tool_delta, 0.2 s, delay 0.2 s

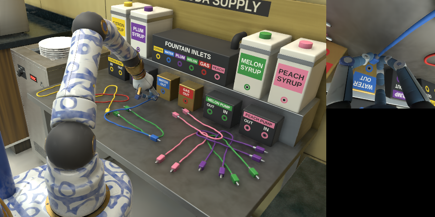R -30 606 1187, 32 86 41, -74 -5 67, 9, tips 0 -26 146, 4 2 147, -6 2 147. Base. Camera 648, 2 49 87, 100 -4 0

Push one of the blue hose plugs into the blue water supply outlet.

R479505500498504496513t500519492i474486479m527486479 B500500500
